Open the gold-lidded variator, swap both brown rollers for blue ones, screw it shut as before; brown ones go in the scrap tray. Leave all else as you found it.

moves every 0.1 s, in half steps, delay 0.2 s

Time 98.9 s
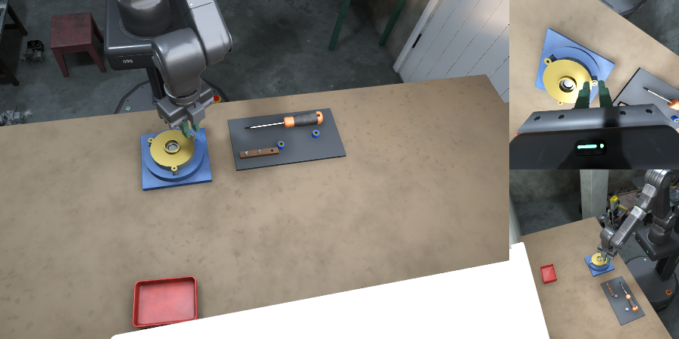C562 R475671364500600500574500568016e459544425

R500508502500498500485
R498504502
hold
R498498500
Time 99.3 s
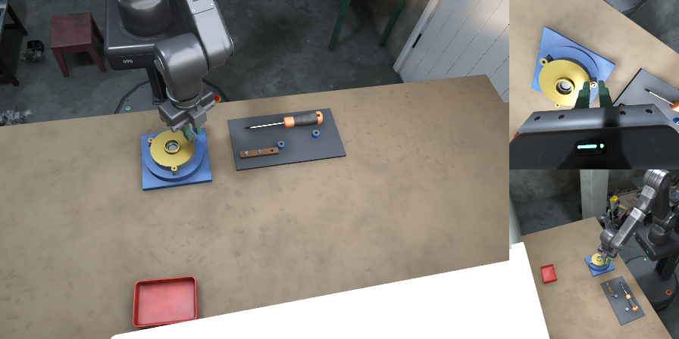C562 R476674364500600500573500568016e461545423

hold
hold
hold
hold
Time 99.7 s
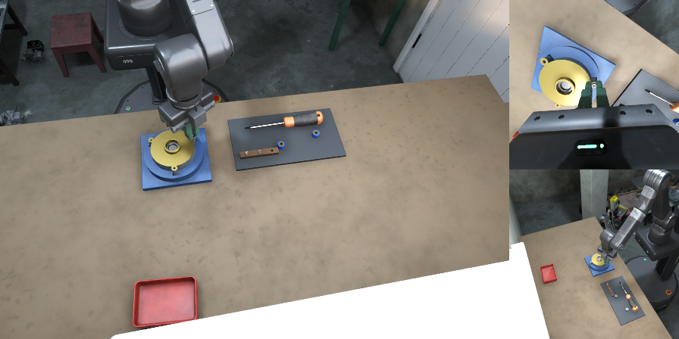C562 R476674364500600501573500568008e461545423

R498498502498452500500
R498498502498402500500
R498498502500380500500
R498498500500378500500
R498498500500380500500
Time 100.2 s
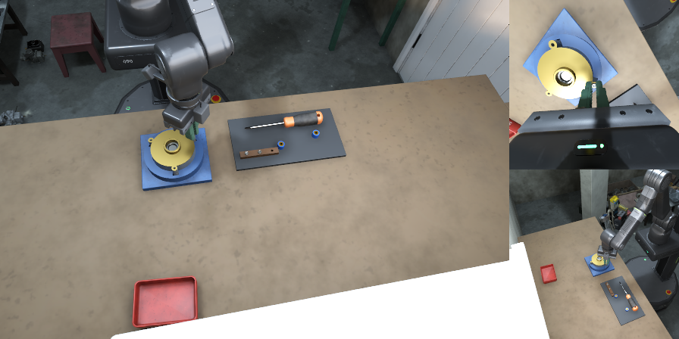C562 R476674364500600500535500594008e461545423

R498498500500380500500
R498498500500380500500
R498498500500380500500
R498498500500378500500
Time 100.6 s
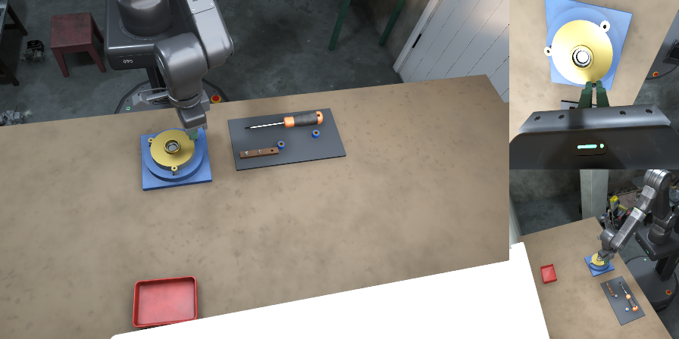C562 R476674364500600500448500586008e461545423

R500498500500378500500
R500498500500380500500
R500500500498380500500
R500498500498380500500
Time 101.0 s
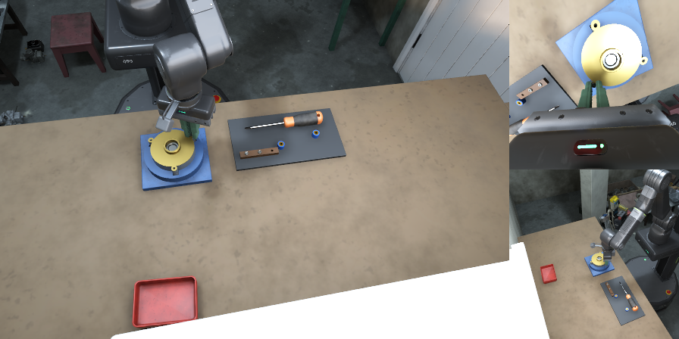C562 R476674364500600501400500502008e461545423

R500498500500378500500
R500498500500378500500
R500498500500380500500
R500498500500380500500
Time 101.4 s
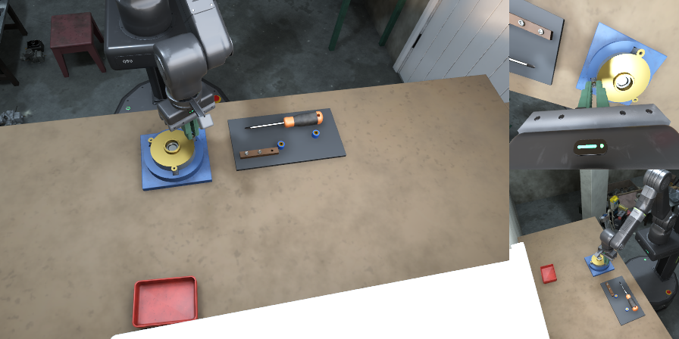C562 R476674364500600500428500430008e461545423

R500498502500378498500
R500498502500378498500
R500498502498380500500
R500498502498380500500
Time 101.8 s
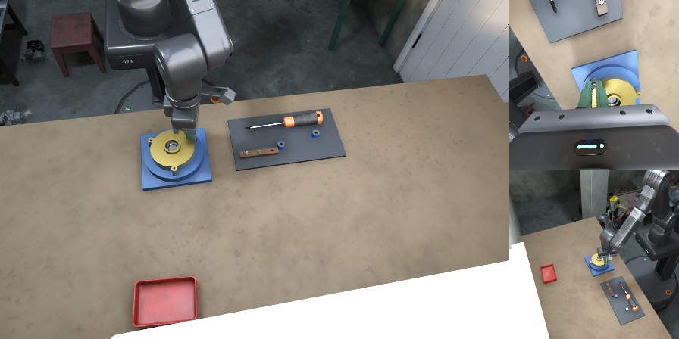C562 R476674364500600501510501400008e461545423

R500498502500380500500
R500498502500380500500
R500498502500378500500
R500498502502378500500
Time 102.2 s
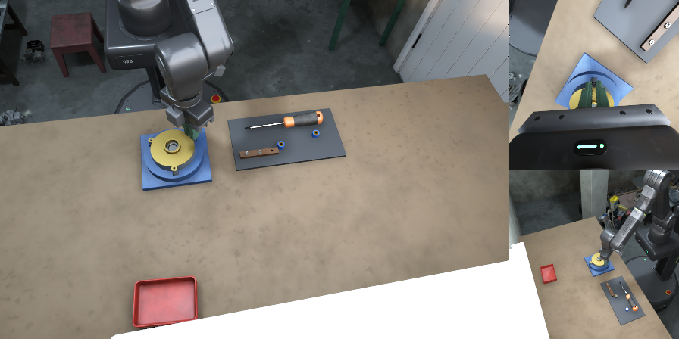C562 R476674364499600500584500445008e461545423

R500498502502388500510
R498498502500430498508
R498498502500474498500
hold
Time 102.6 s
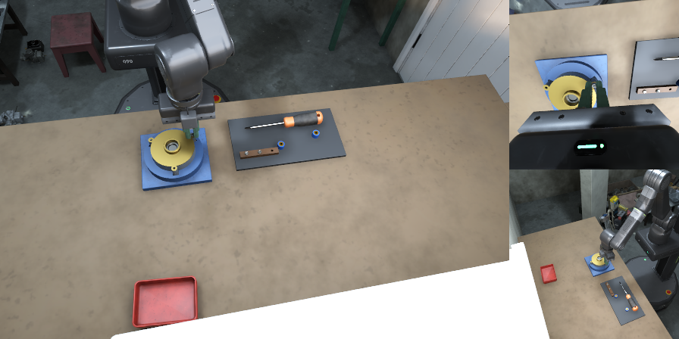C562 R476674364499600500597501525008e461545423

hold
hold
hold
hold
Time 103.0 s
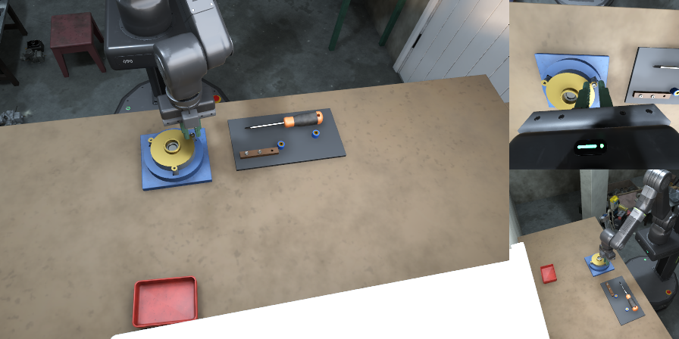C562 R476673364500600500595500530016e461545423

R500500502500550500500
R500500502500600500500
R498498502500618500500
R498498502500620500500
R498498502500622500500
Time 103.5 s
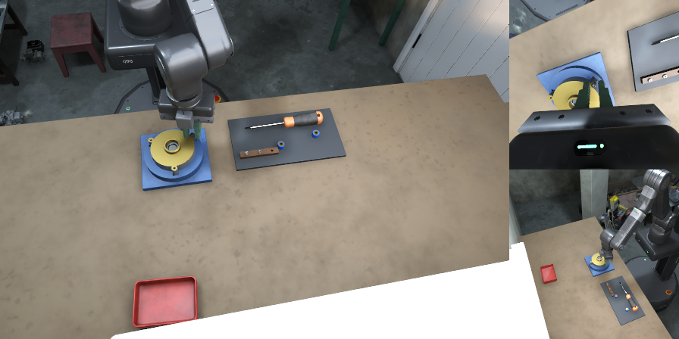C562 R476674364500600500599500483016e461545423

R498500500500620500500
R498498500500620500500
R498498502500620500500
R500498502500620500500
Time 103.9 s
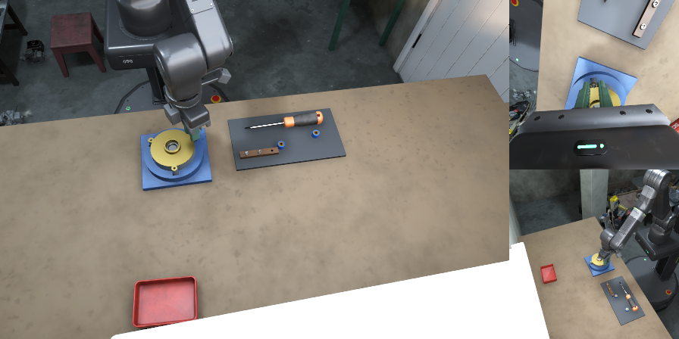C562 R476674364500600500549500413016e460545423

R500500502500622500500
R498500502500622500500
R498498502500620500500
R498498500500620500500
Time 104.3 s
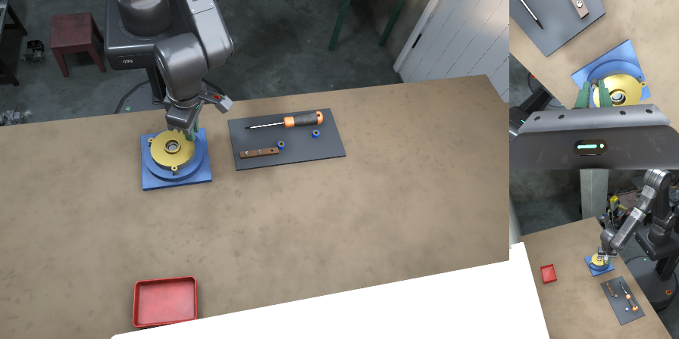C562 R476674364500600500462500408016e461545423

R498498500500620500500
R498498502500622500500
R500498502500622500500
R498498502500620500500
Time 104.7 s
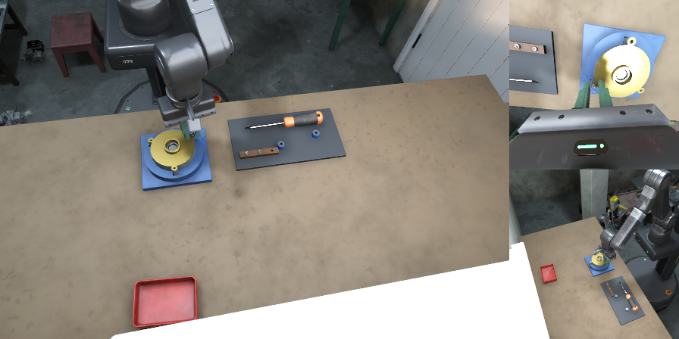C562 R476674364500600500404500472016e461545423

R498500502500620500500
R498500502500620498500
R498498502500620498500
R498498500500622500500
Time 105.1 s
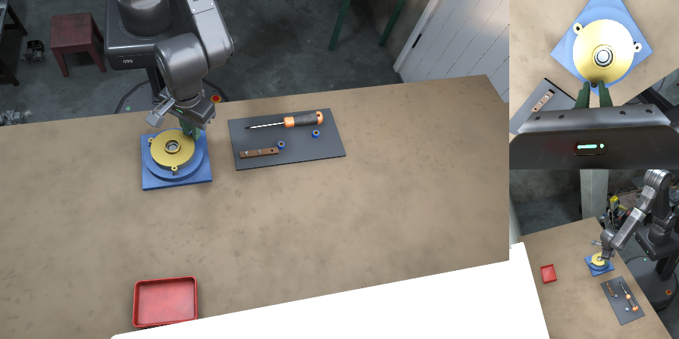C562 R476674364500600500425500567016e461545423

R500498500500622500500
R500498502500620500500
R498498502500620500500
R498500502500620500500
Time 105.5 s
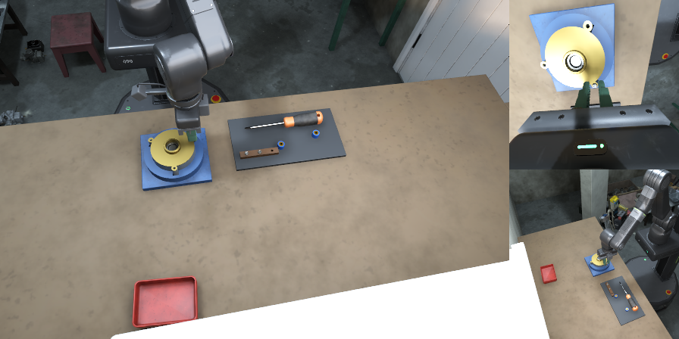C562 R476674364500600500495500600016e461545423

R498500502500612500485
R498498502500572500500
hold
hold
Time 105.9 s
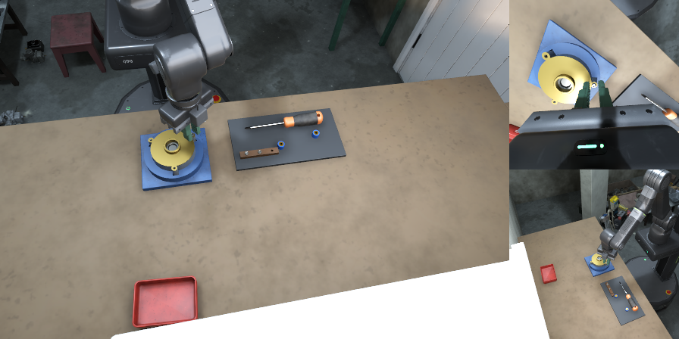C562 R476674364500600500570500571016e461545423

hold
hold
R498500502498492500500
R498498502498450500500
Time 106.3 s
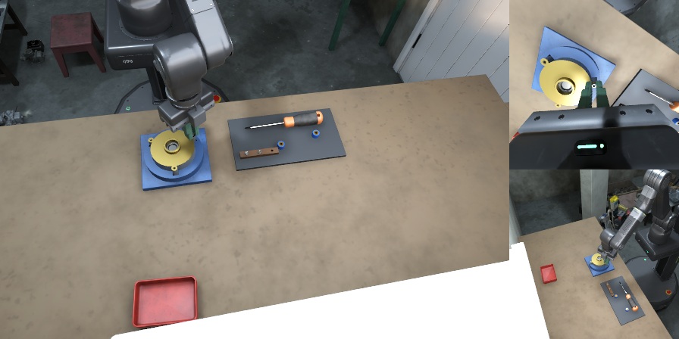C562 R476674364500600500573500568008e460545423

R498498502500406500500
R500498500500384500500
R500498500500380500500
R498498500500380500500
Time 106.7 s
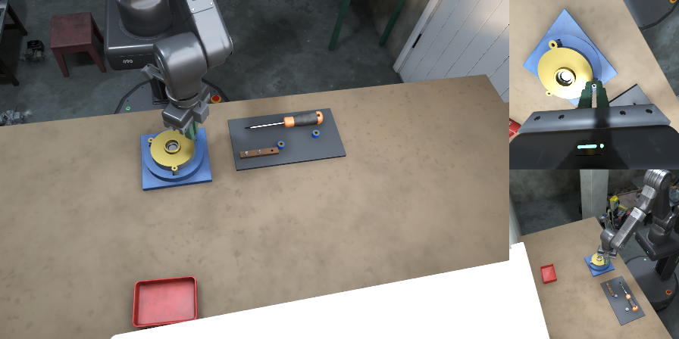C562 R476674364500600500535500594008e460545423

R498498502500380500500
R498500502500380500500
R498500502500378500500
R498498502500378500500
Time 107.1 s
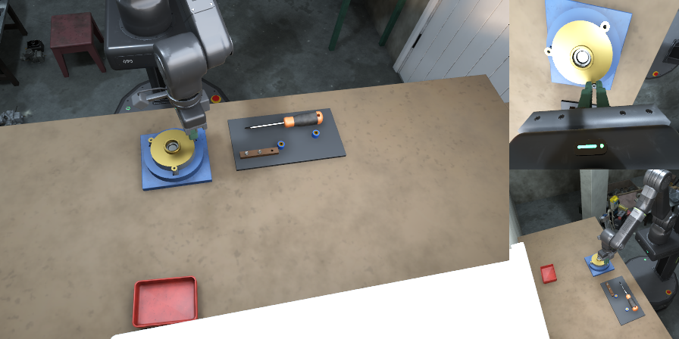C562 R476673364500600500439500579008e460545423

R498498502500380500500
R498500500500380500500
R498500500500380500500
R500500500500378500500
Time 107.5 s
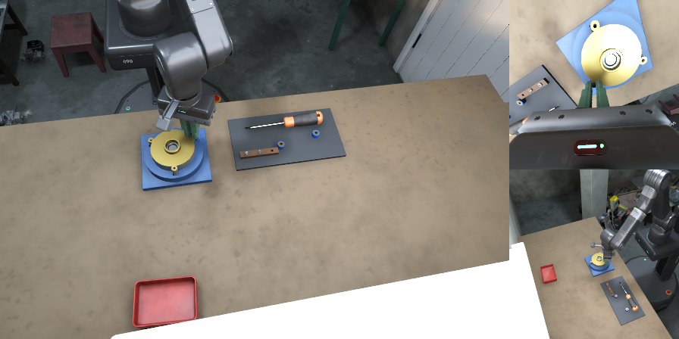C562 R476673364500600500400500502008e460545423

R500500500498378500500
R498498502498380500500
R498498502500380500500
R498498502500380500500
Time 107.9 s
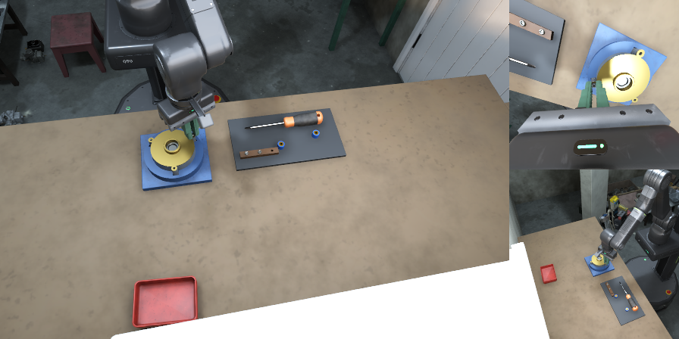C562 R476673364500600500436500423008e460545423

R500500500500380500500
R500500500500378500500
R500498502500378500500
R498500502500380500500
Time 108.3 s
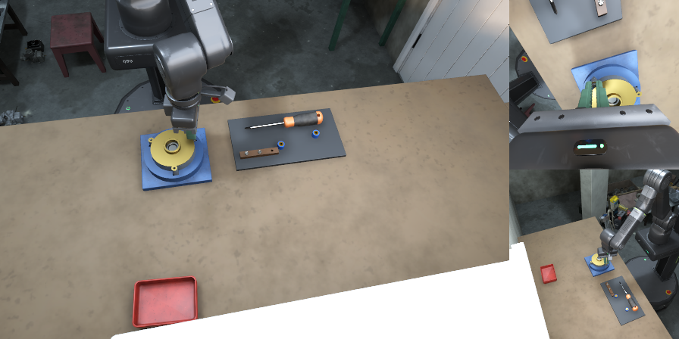C562 R476673364500600500521500402008e460545423

R498500502500380500500
R498500502500378498500
R498500502500378498500
R498500502500380500500
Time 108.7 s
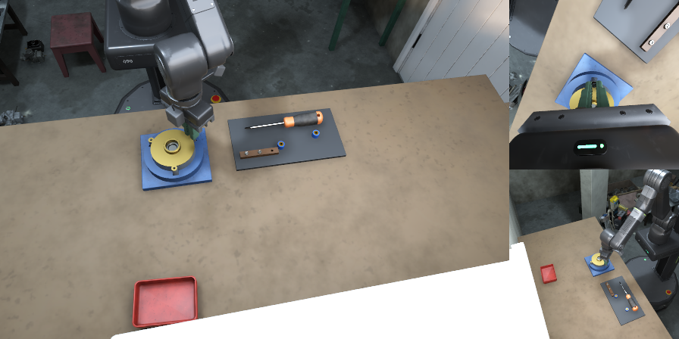C562 R476673364500600500590500456008e460545423

R498500502500388500510
R498500502500430500508
R498500502500474500500
hold
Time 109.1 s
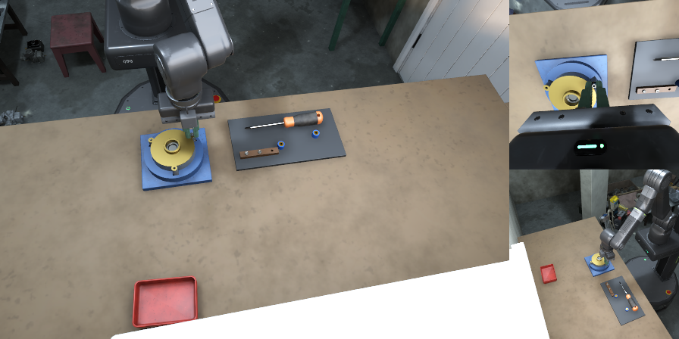C562 R476673364500600500597500525008e460545423

hold
hold
hold
hold
R500498500500550500500
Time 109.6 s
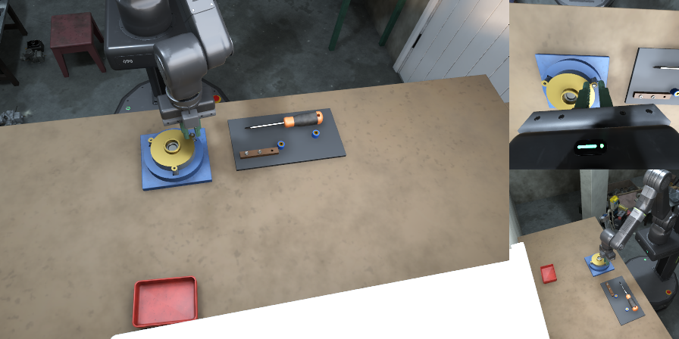C562 R476674364500600500595500530016e461545423

R500498500498600500500
R498498502498620500500
R498498502500620500500
R498498502500620498500
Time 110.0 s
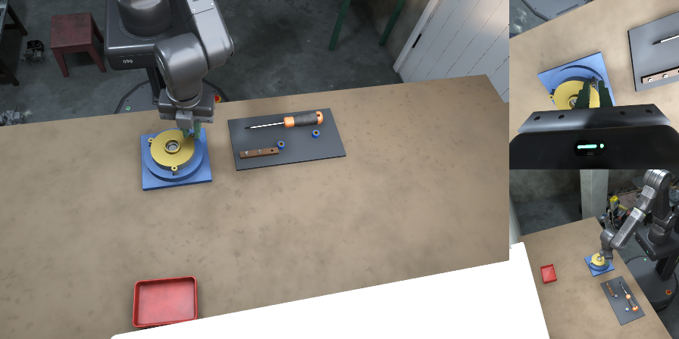C562 R476674364500600500599500483016e461545423

R498498500500620500500
R498498502500620500500
R500500502500622500500
R500500502500622500500
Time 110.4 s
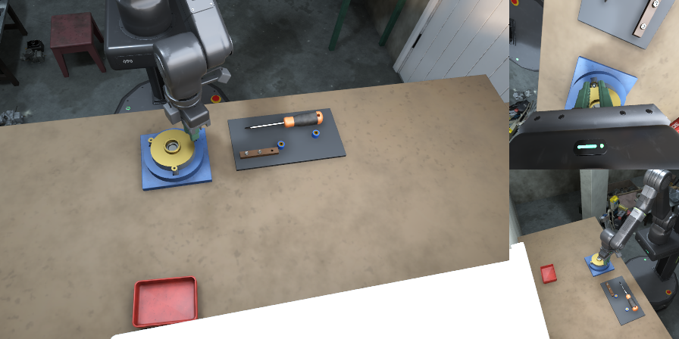C562 R476673364500600500549500413016e460545423

R498498500500620500500
R498498500500620500500
R498498502500620500500
R500498502500620500500
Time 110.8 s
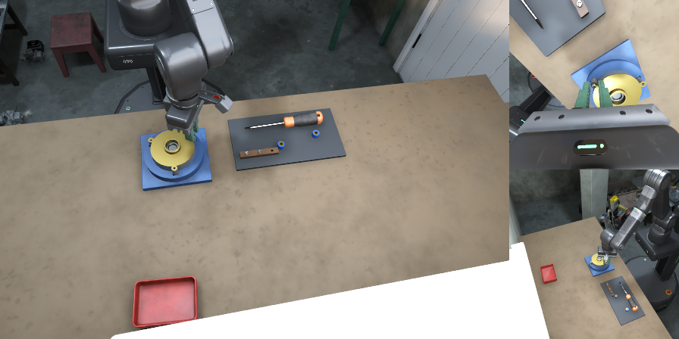C562 R476673364500600500462500408016e460545423

R498498502500622500500
R498500502500622500500
R498500502500620500500
R500498502500620500500
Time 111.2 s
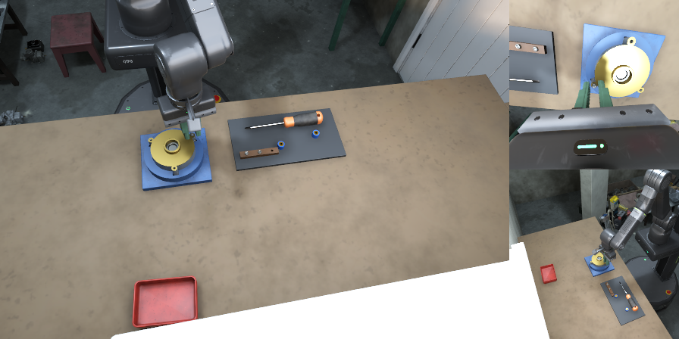C562 R476673364500600500404500473016e461545423

R498498500500620500500
R498498500500620500500
R498498502498622500500
R500498502498622500500
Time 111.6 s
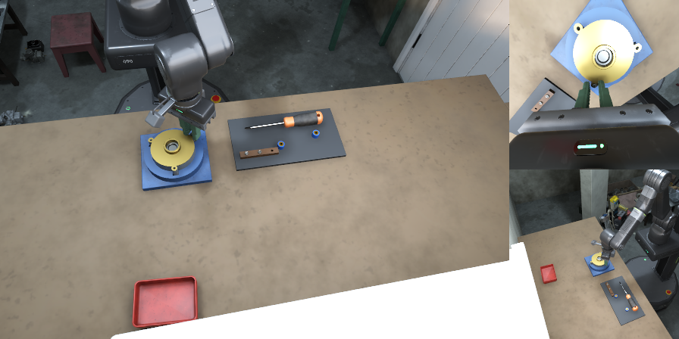C562 R476673364500600501418499558016e461545423

R498500502500620498500
R498500502500620498500
R498498502500620500500
R500498502500620500500
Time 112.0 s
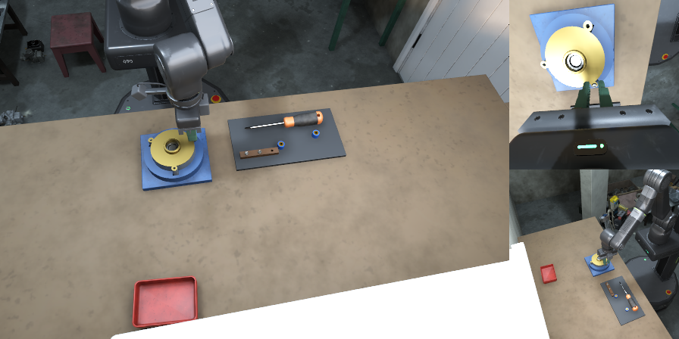C562 R476674364500600500506500600016e460545423

R500498500500612500485
R498498500500572500500
hold
R498500502498504500500
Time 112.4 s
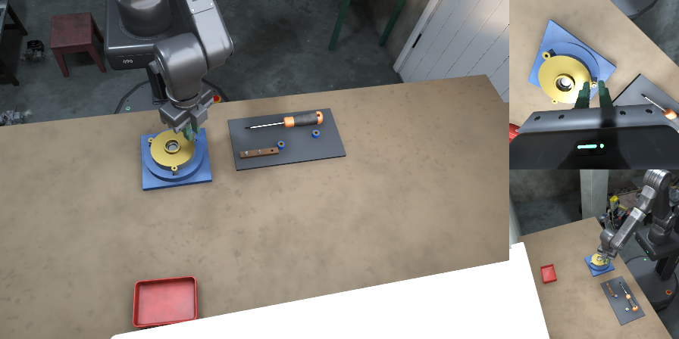C562 R476673364500600500572500569016e460545423

hold
R498500502500500500500
R498498502500492500500
R498500502500450500500
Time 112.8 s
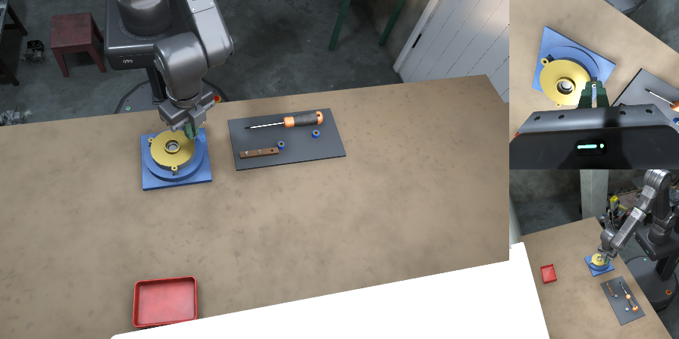C562 R476673364500600500574500568008e460545423

R498500502500404500500
R498500502500384500500
R498500500500380500500
R498500500500380500500
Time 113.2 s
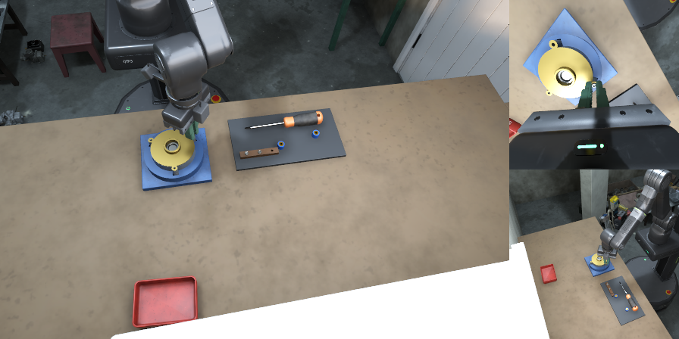C562 R476673364500600500535500594008e460545423

R498500500500380500500
R498500500500378500500
R498500500500378500500
R500500500500380500500
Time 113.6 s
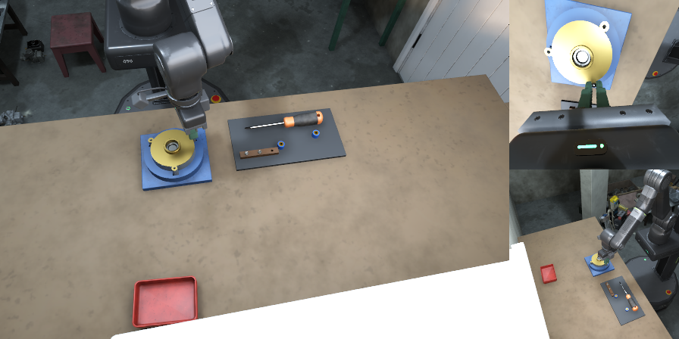C562 R476673364500600500449500586008e460545423

R500500500498380500500
R498500500498378500500
R498500500500378500500
R498500500500380500500
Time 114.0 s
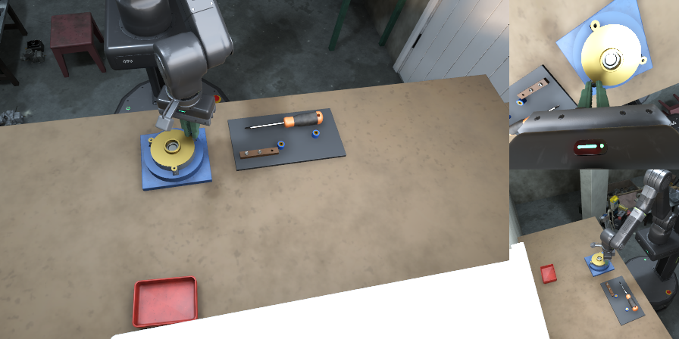C562 R476673364500600500401500513008e460545423

R500500500500380500500
R500500500500380500500
R500500500498380500500
R500500500498378500500
